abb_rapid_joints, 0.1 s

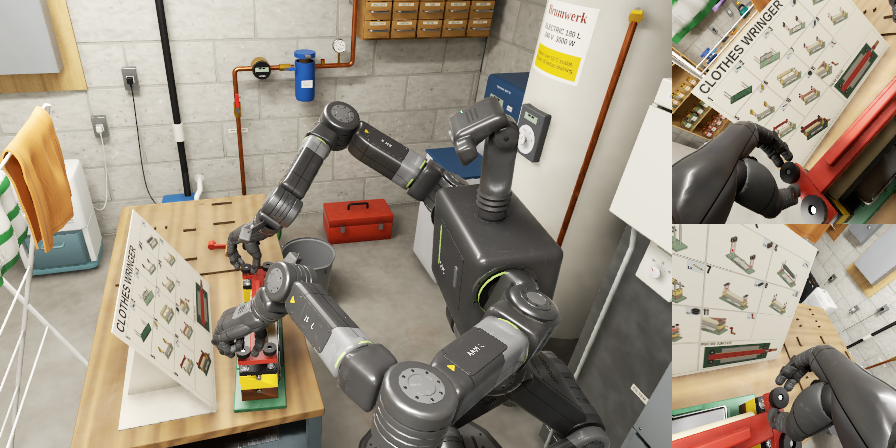R joints 124 26 -118 100 78 -84 109, 542 -146 157, 0 -1 -100, 79 -61 0, 30, tips 15 25 124, 23 69 126, 6 69 126, -10 40 62, -22 39 56. L joints 108 42 -96 107 70 -67 58, 533 124 156, -1 0 -100, -97 23 1, 29, tips 16 -25 124, 24 -69 126, 6 -69 125, -10 -41 60, -21 -39 55. Torso joints 239. Base. Camera 443 807 881, -10 -84 -54, -99 10 3
T_ROB_R: MoveAbsJ [123.9,25.7,-117.5,100.0,77.6,-83.6,109.3], vmax, fine, tool0;
T_ROB_R: g_MoveTo 29.7;
T_ROB_R: Set_thumb [15.0,24.5,124.4];
T_ROB_R: Set_index [23.1,69.4,125.9];
T_ROB_R: Set_middle [6.1,69.1,125.5];
T_ROB_R: Set_ring [-9.7,40.3,62.1];
T_ROB_R: Set_little [-21.7,39.5,56.2];
T_ROB_L: MoveAbsJ [108.2,41.9,-96.5,107.0,69.8,-67.4,57.5], vmax, fine, tool0;
T_ROB_L: g_MoveTo 29.4;
T_ROB_L: Set_thumb [15.6,-24.7,123.9];
T_ROB_L: Set_index [23.7,-69.3,125.7];
T_ROB_L: Set_middle [6.0,-69.0,125.2];
T_ROB_L: Set_ring [-9.8,-41.0,59.9];
T_ROB_L: Set_little [-21.3,-38.9,54.8];
Set_torso [239.4];
Set_base [0.0,0.0,0.0];

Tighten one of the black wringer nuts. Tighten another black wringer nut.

T_ROB_R: MoveAbsJ [123.9,35.0,-117.0,105.9,72.2,-67.8,85.3], vmax, fine, tool0;
T_ROB_R: g_MoveTo 30.0;
T_ROB_R: Set_thumb [15.1,24.4,124.4];
T_ROB_R: Set_index [24.1,69.4,125.9];
T_ROB_R: Set_middle [6.6,69.1,125.6];
T_ROB_R: Set_ring [-9.7,40.2,64.0];
T_ROB_R: Set_little [-21.3,39.1,59.1];
T_ROB_L: MoveAbsJ [109.7,33.9,-98.3,105.7,64.8,-84.4,88.0], vmax, fine, tool0;
T_ROB_L: g_MoveTo 30.2;
T_ROB_L: Set_thumb [15.6,-23.9,123.9];
T_ROB_L: Set_index [23.6,-69.4,125.6];
T_ROB_L: Set_middle [6.0,-69.1,125.1];
T_ROB_L: Set_ring [-9.8,-41.0,64.7];
T_ROB_L: Set_little [-21.4,-38.9,56.6];
